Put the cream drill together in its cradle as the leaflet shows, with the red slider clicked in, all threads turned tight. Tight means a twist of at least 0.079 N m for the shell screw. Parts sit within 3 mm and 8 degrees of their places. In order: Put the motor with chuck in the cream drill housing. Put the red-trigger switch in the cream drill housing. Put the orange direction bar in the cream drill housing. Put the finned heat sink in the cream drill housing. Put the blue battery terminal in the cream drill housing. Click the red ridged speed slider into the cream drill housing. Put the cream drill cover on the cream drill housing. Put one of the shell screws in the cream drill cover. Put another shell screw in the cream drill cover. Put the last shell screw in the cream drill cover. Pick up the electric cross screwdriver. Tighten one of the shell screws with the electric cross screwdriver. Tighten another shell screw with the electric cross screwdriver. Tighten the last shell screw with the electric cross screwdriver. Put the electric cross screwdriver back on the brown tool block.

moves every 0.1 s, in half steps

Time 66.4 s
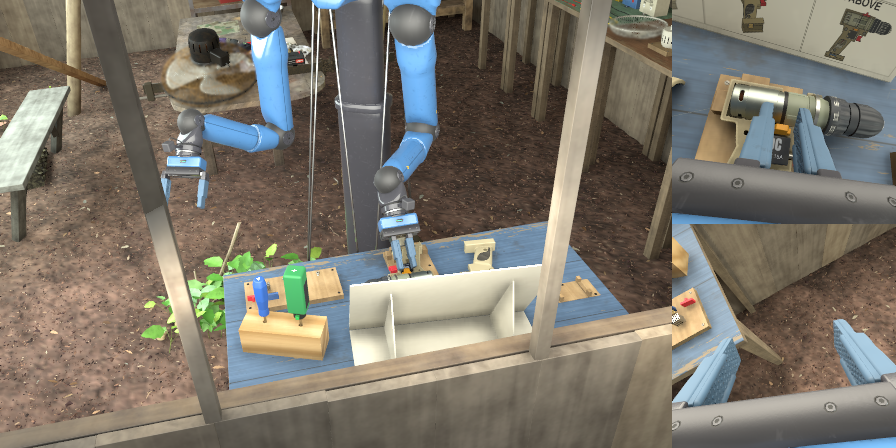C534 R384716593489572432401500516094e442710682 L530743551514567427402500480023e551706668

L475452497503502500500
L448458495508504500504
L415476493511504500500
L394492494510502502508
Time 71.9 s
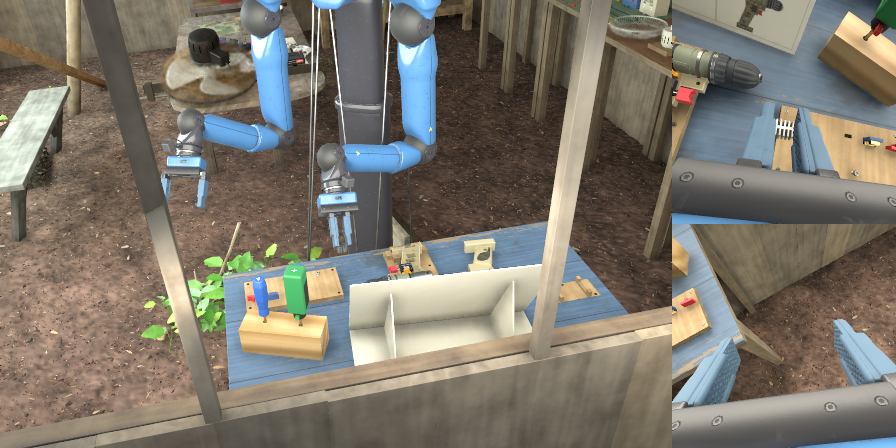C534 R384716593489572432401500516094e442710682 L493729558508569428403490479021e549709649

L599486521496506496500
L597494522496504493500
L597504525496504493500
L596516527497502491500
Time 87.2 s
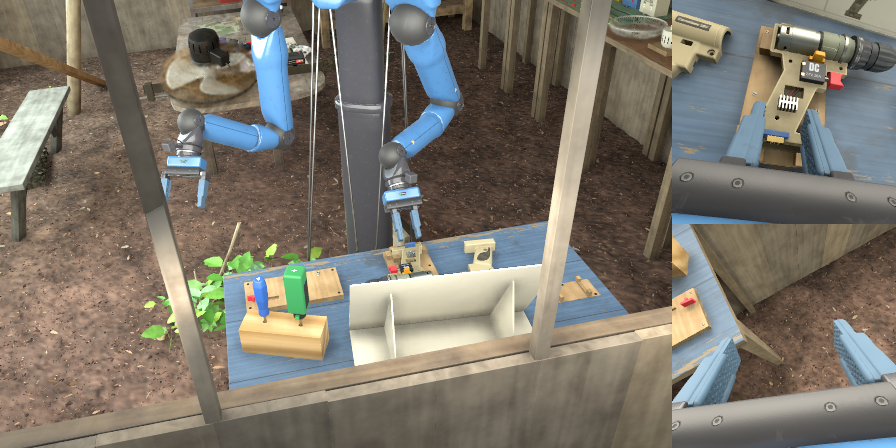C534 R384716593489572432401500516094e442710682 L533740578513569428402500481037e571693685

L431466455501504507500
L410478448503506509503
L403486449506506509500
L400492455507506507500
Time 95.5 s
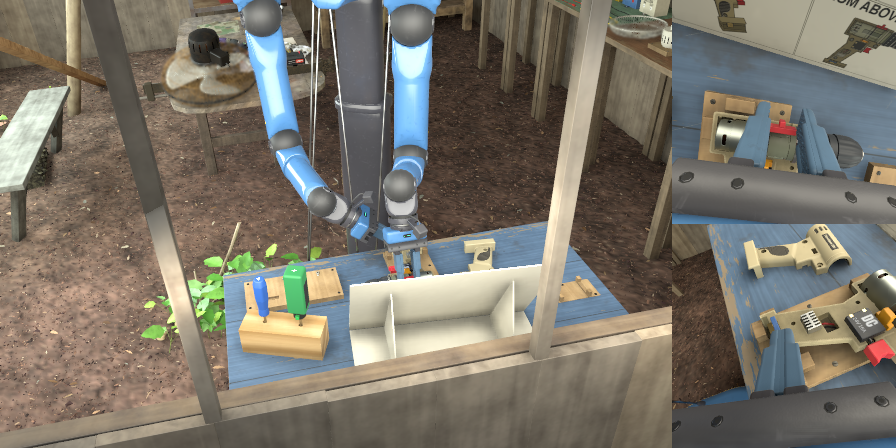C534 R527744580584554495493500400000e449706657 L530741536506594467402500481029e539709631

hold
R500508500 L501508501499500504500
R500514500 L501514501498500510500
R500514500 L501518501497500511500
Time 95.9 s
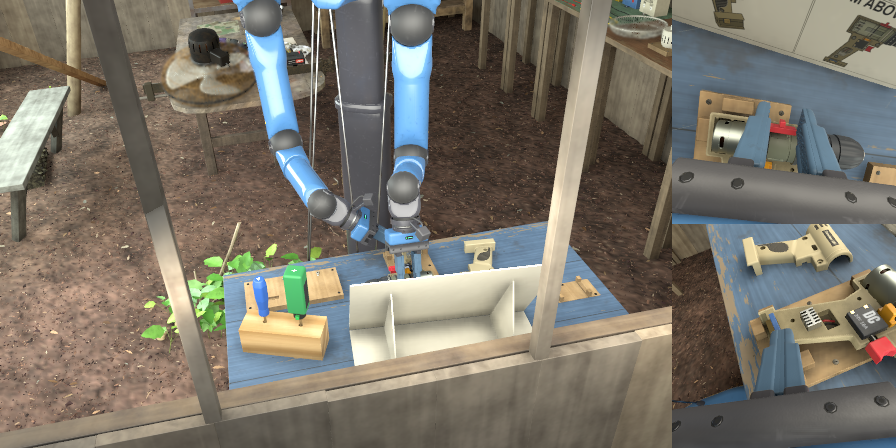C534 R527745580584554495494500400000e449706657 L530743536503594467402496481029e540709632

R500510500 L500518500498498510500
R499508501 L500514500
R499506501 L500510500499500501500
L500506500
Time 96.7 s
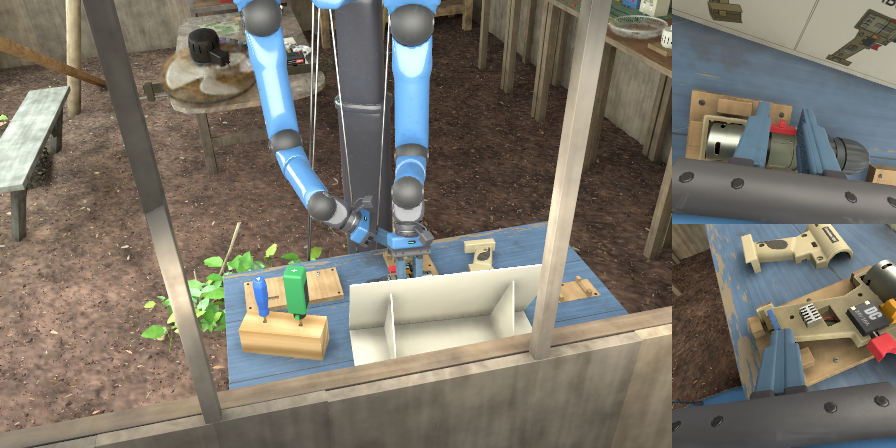C534 R527747580584554495493500400000e449706657 L530747536499594465402492480029e540710634

L501502499501500496500
L500502500502500493500
L500500500502500490500
L500502500502500490500
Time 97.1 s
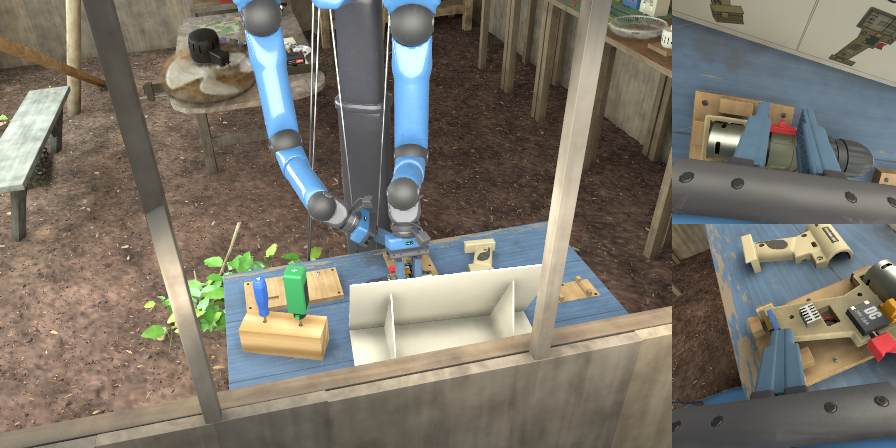C534 R527747580584554495493500400000e449706657 L530747536505594466402498480029e540709633

L499504499502500493500
hold
L499502501
L499504501
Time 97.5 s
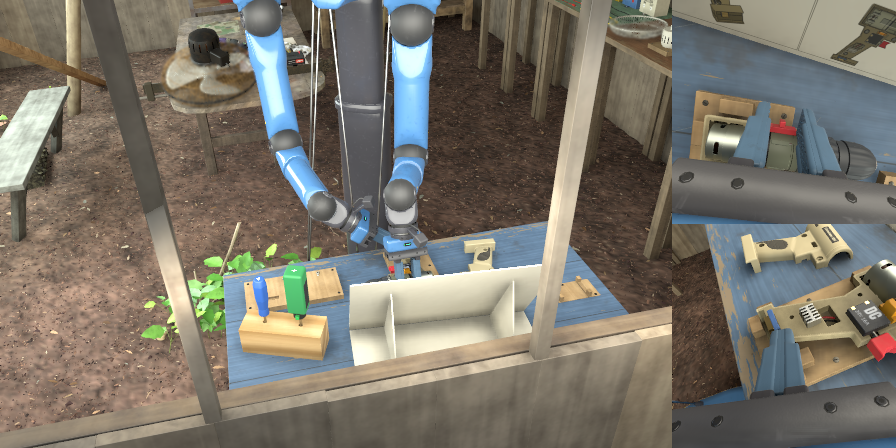C534 R527747580584554495493500400000e449706657 L530748536507594467402500480029e539709633

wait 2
L500506500
L500510500
L500514500
L500518500
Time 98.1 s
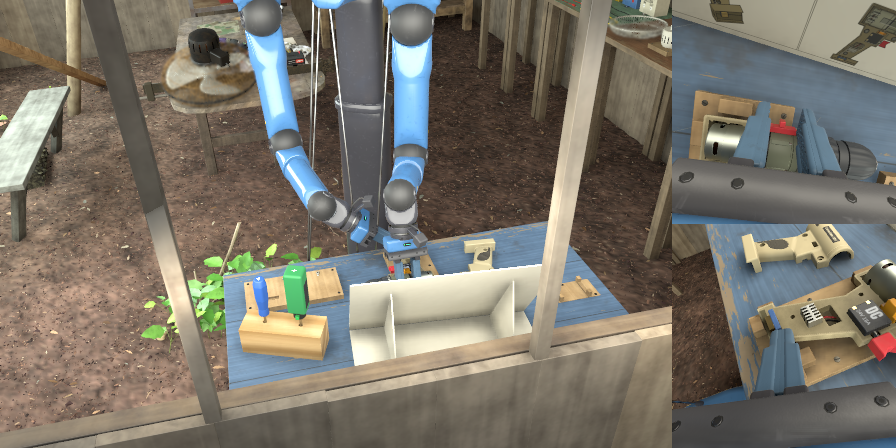C534 R527747580584554494493500400000e449706657 L530748536507594466402500480029e539709633

hold
L500516500
L500512500
L500506500
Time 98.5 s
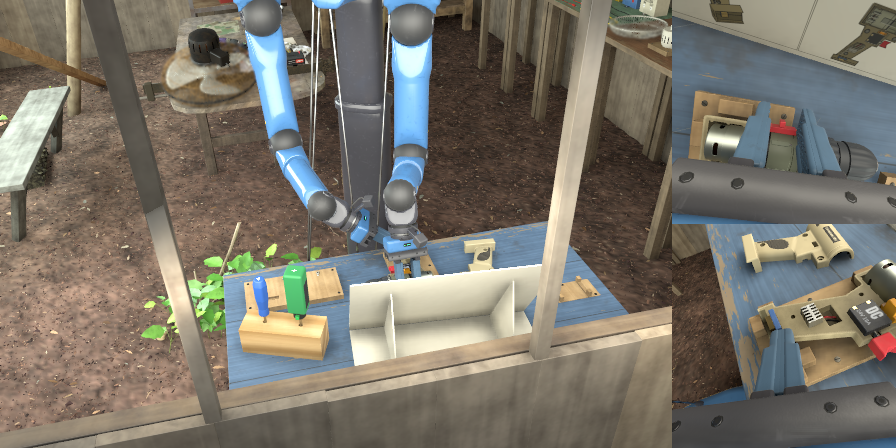C534 R527747580584554495493500400000e449706657 L530748536507594466402500480029e539709633

L500502500
L500498500
L500496500
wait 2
L500496500500500500510
hold
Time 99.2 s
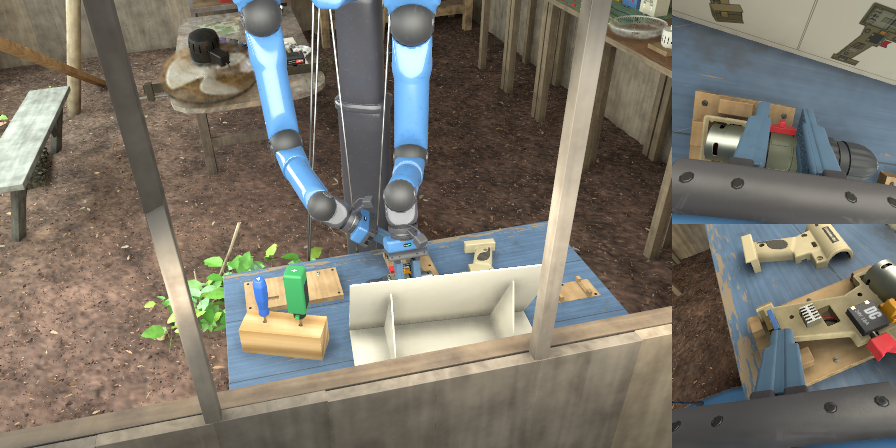C534 R527747580584554495493500400000e449706657 L530748536507594467402500480029e539709633

hold
hold
hold
hold
R500496500 L500494500
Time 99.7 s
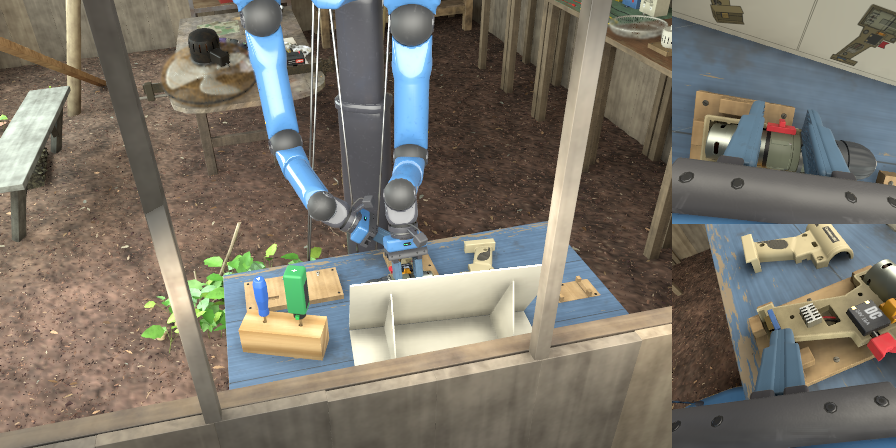C534 R527747580584554495493500400000e449706657 L530748536507594467402500480039e539709633

R500484500 L500484500
R484470496500504500500 L500468500
R455462488499510501500 L499450499
R427462485499516501500 L499436499500500500525
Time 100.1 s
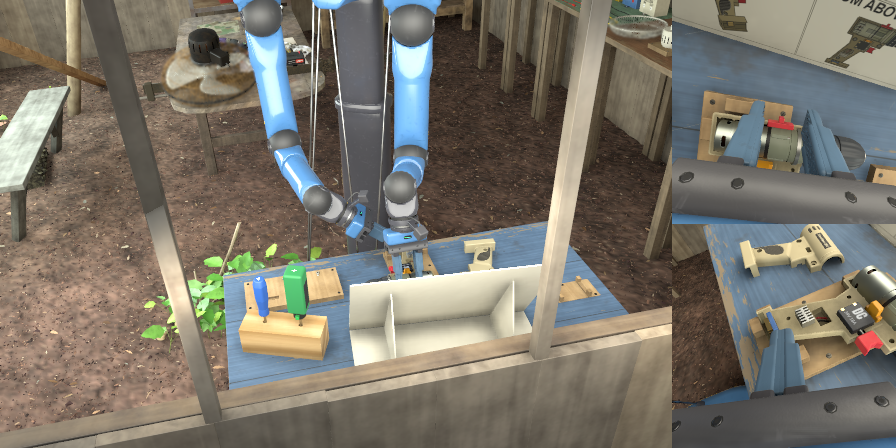C534 R522741579583555491490500401000e448707659 L530741536507594467402500480039e539709631

R408468483500520503500 L497426500
R397472486501524504500 L499436501500500500529
R393474490501526504500 L501456501
R393478496501528504500 L501478501501500499500
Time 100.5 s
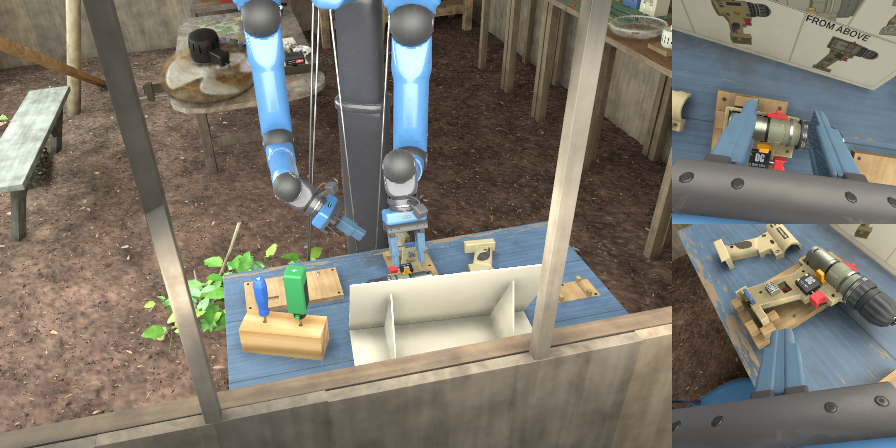C534 R500735576579557477473500404000e442709668 L530728536506594467402500480059e538708626

R392480501503530506500 L500490500
R392482507503530506500 L500498500
R391484511504532504500
R391486517506536506500
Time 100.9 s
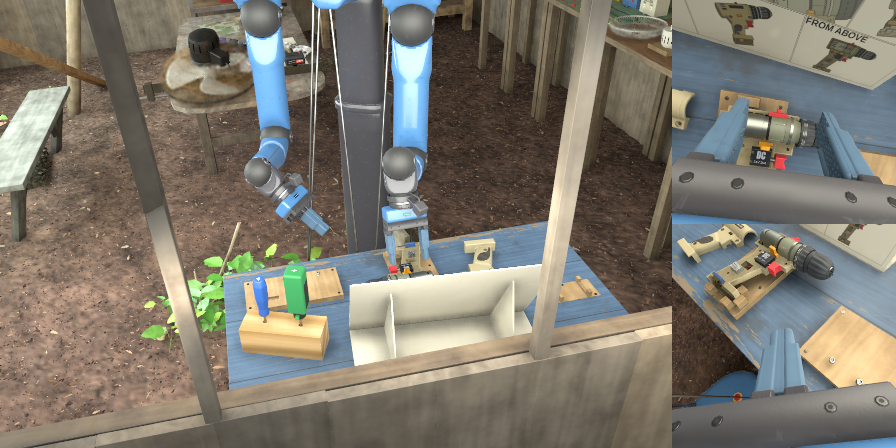C534 R476731577570560461451501413000e440710678 L530727536507594467402500480068e538708625

R391484520507538507500
R391486523508540506500
R392488524508542503500
R391488525508544503500
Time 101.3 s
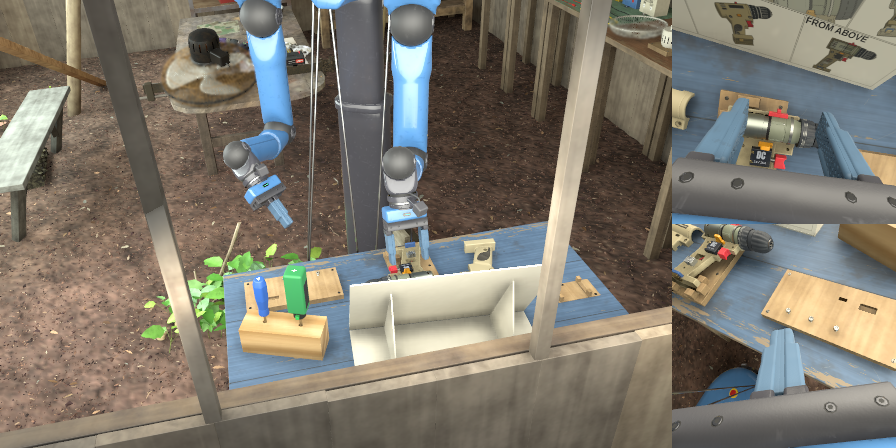C534 R455728581556565448430503428000e442710688 L530727536507594467402500480068e538708625

R388488525510546504500
R387488524511548503500
R387486521510548502500
R388484520508548503500
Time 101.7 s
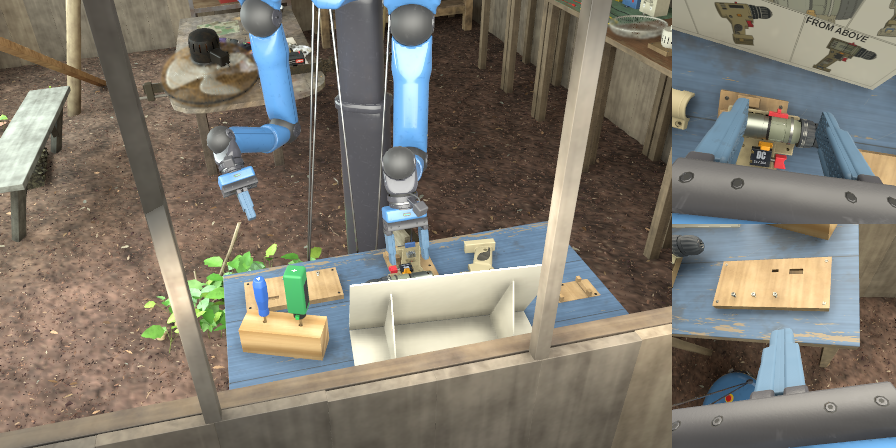C534 R431725587535570437410506457000e446709691 L530727536507594467402500480068e538708625

R387482516507548504500
R385478511504544504500
R387474510501542504500
R388472508500540506500
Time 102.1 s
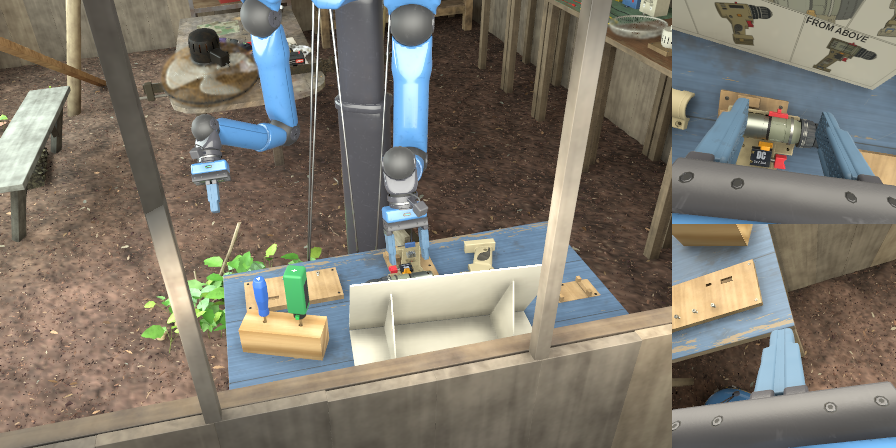C534 R403719590508573432400504493000e445710687 L530727536507594467402500480068e538708625

R394472509500536506500
R414480509498528507500
R445498506500518506500
R472506502500510503500
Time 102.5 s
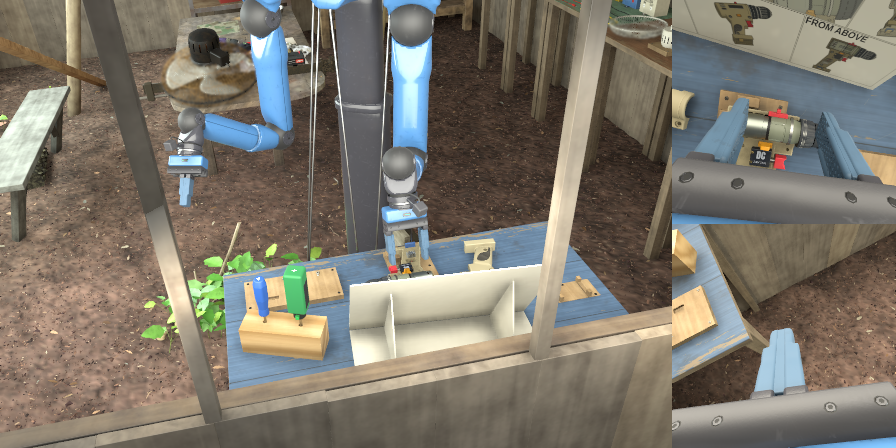C534 R386716592492572431401501513000e442710682 L530727536507594467402500480068e538708625

R489504500
R497500500499500501500
hold
hold
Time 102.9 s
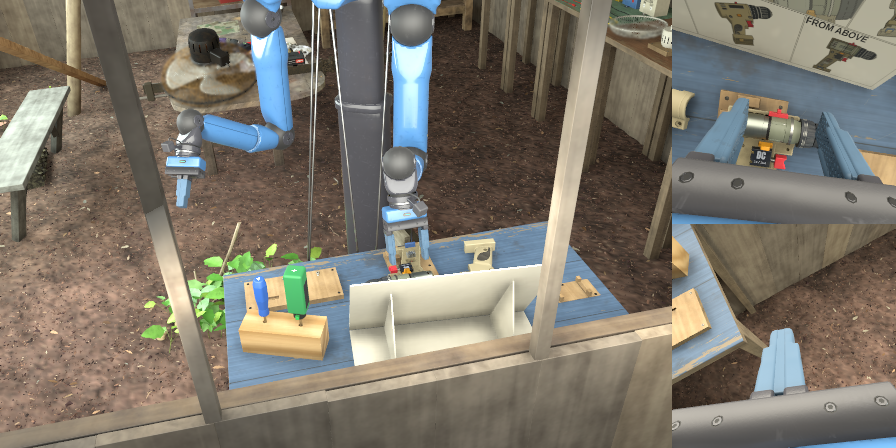C534 R384716592489572431401500515000e442710682 L530727536507594467402500480068e538708625

R500496500 L500496500
R500486500e500486500 L500484500e500486500
R500470500e501468501 L500470500e501468501
R500458500e500458500 L501458501e500458500
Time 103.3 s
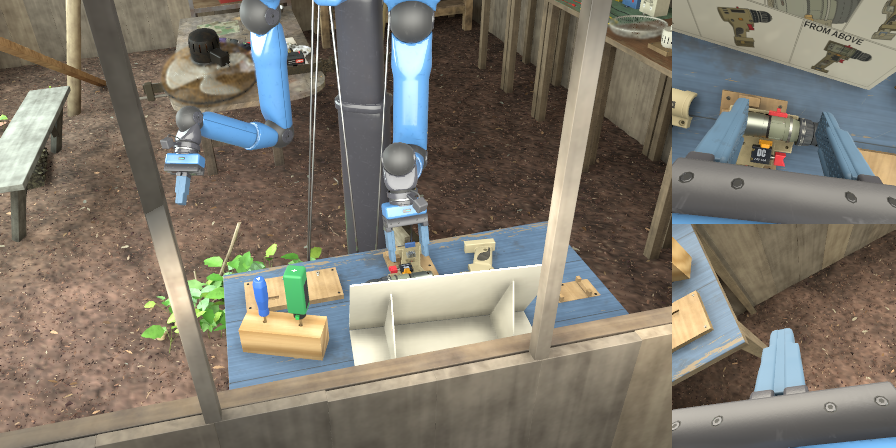C534 R383713592489572431401500515000e442707682 L530723536507594467402500480068e538705625

R501450501e497458497 L501448501e500458497
R501448501e496460496 L500448500e499458496
R500456500e499460499 L500458500e500460500
R499460499e499460499 L500460500e500460500
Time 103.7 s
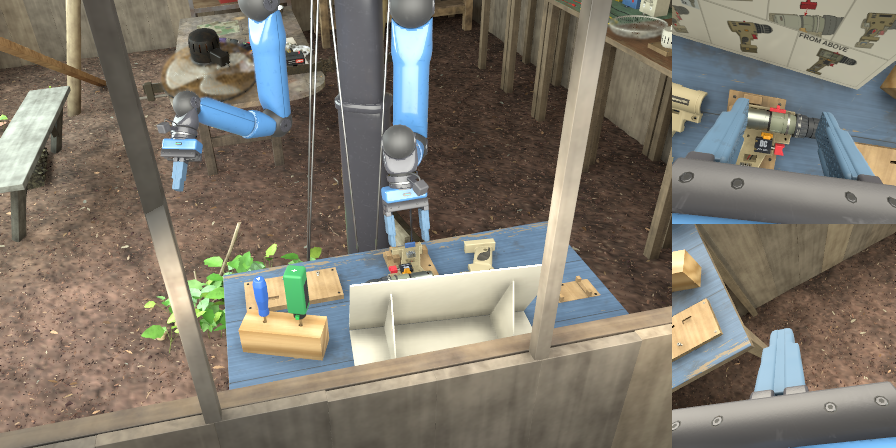C534 R384702593489572431401500515000e441698682 L530712536507594467402500480068e538696624

R500460500e500460500 L500462500e500460500
R500460500e500460500 L500462500e500460500
R501460501e500460500 L501460501e501460501
R500460500e500460500 L501460501e500460500
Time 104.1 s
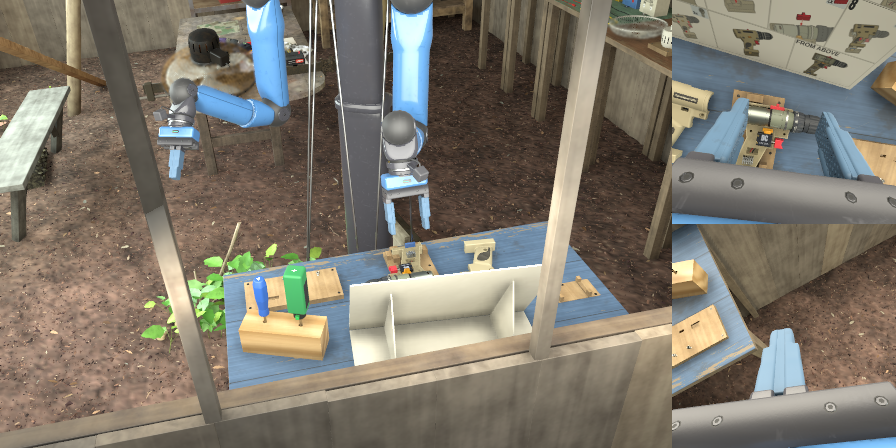C534 R384695592489572431401500515000e441689681 L530705536507594467402500480068e538687624

R500468500e503460503 L499466501e501460504
R500480500e506466506 L499480501e501468507
L500494500
hold
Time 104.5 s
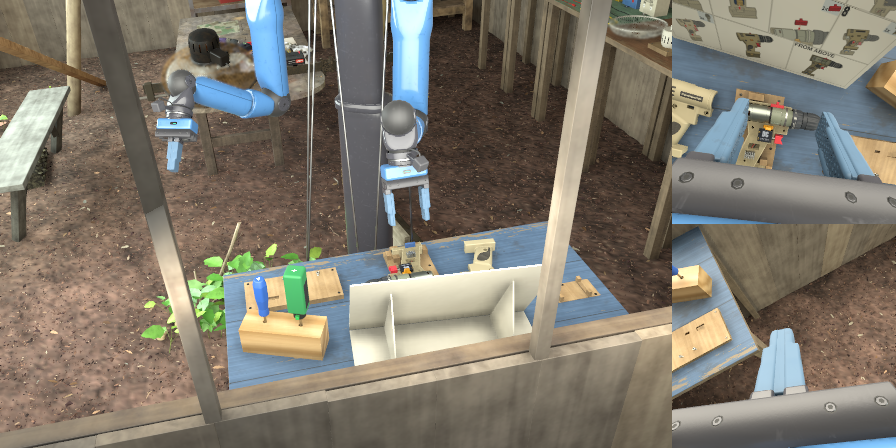C534 R384689592489572431401500515000e442682682 L530699536507594467402500480068e538680625

hold
hold
hold
B501498503
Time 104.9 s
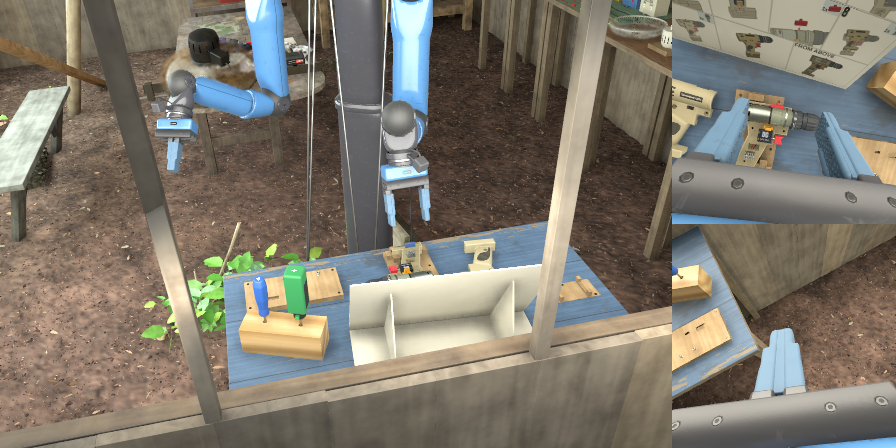C534 R384689592489572431401500515000e442682682 L530699536507594467402500480068e538681625

B502495514
B504490530
B506485544
B507481556
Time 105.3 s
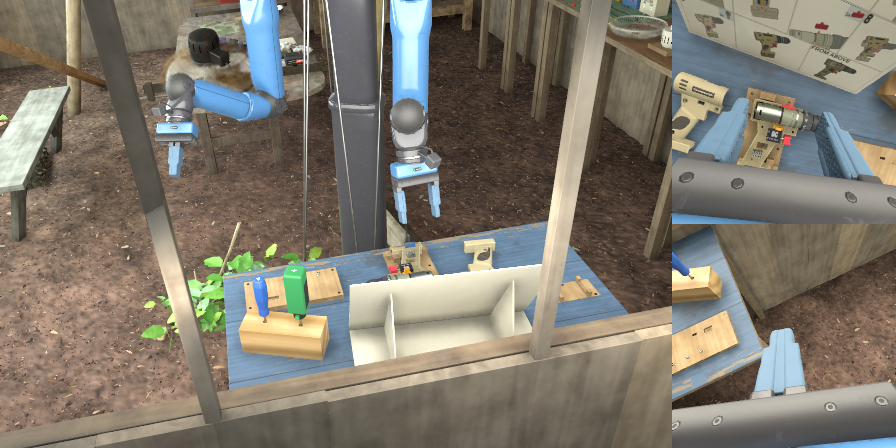C534 R387689585494572431400500509000e437682677 L536699539509594468403500474068e538681629

B508479564
B509478567
B510478566
B509480560
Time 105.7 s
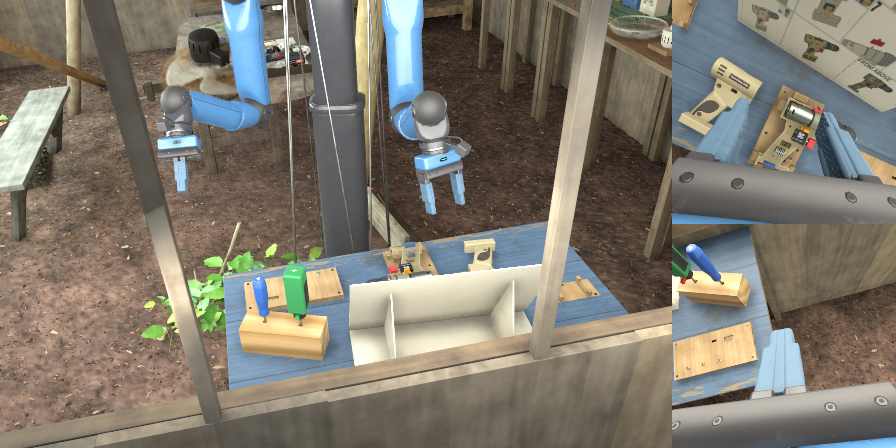C534 R398689563509572431401500487000e429682665 L554699549516594470411500454068e537681637

B507483551
B504488537
B502493521
hold
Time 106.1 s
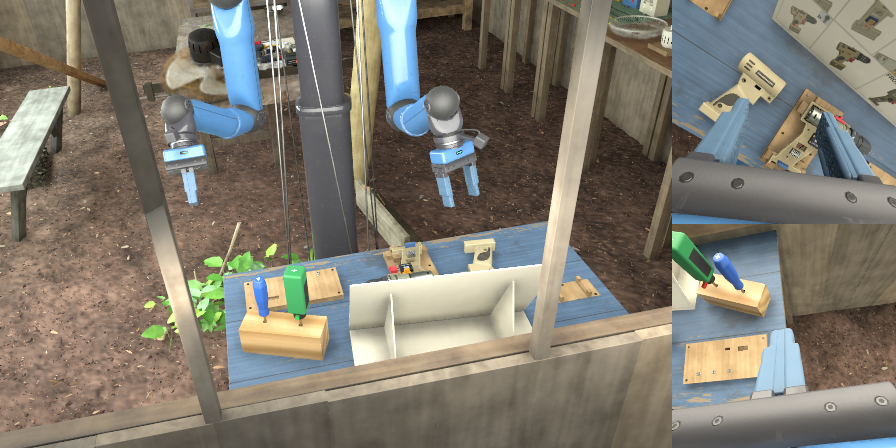C534 R406689551517572433403500476000e425682657 L563699556519594473417500444068e536681642

hold
hold
hold
hold
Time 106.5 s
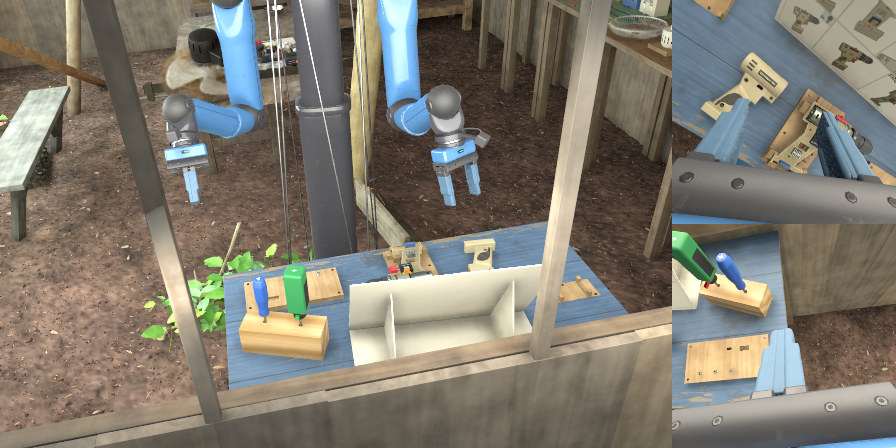C534 R407689552517572432403500476000e425682657 L563699557519594472418500443068e536681642

hold
hold
hold
hold
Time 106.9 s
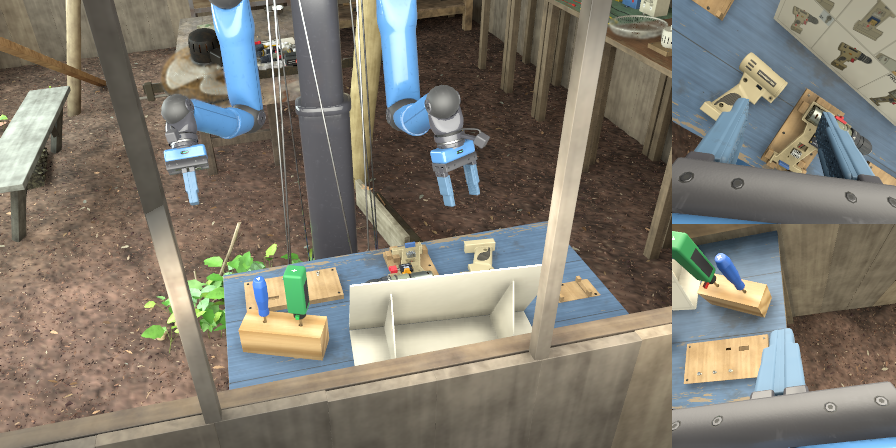C534 R406689551517572432403500476000e425682657 L563699557519594473417500444068e536681642

L501494501500492503500
L501492504500484508500
L501500507498468516500
L503510511498452521500
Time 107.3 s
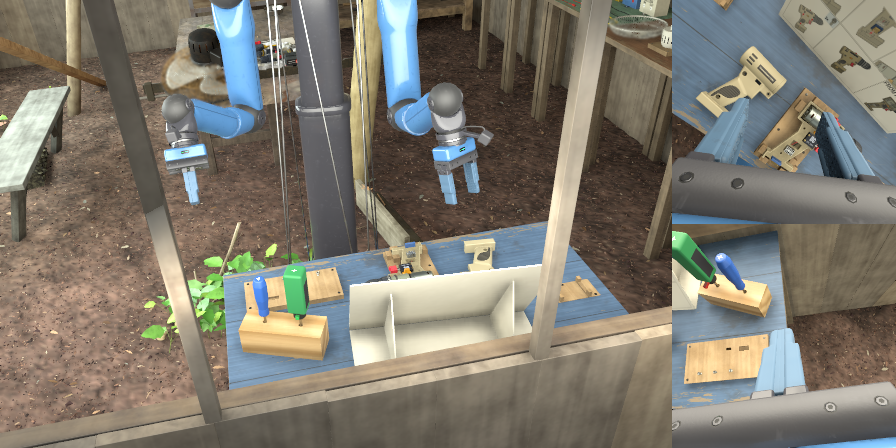C534 R407689551517572432403500476000e425682657 L563698557517595474423497436068e536680641

L505516514497444525500
L505520514497440525500
L505524514498438527500
L506524511500438525500
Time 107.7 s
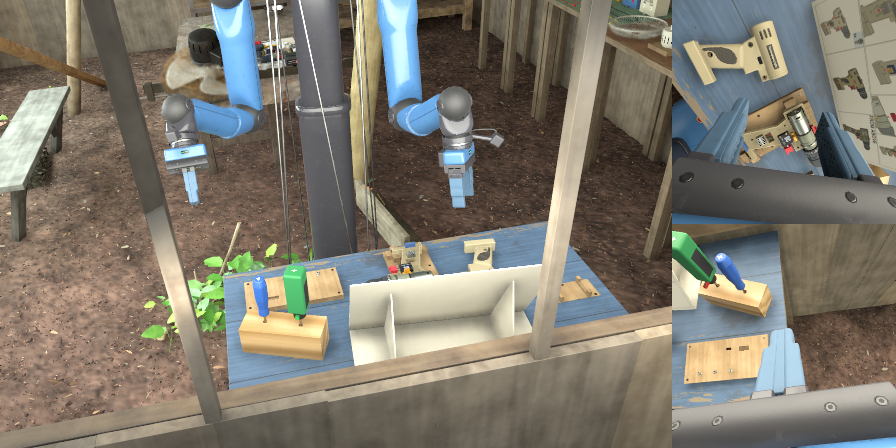C534 R407689552517572432403500476000e425682657 L564703560508597478465482408068e537681642

L506524511498438524500
L506524511498438524500
L506522511501438524500
L506522511501438524500
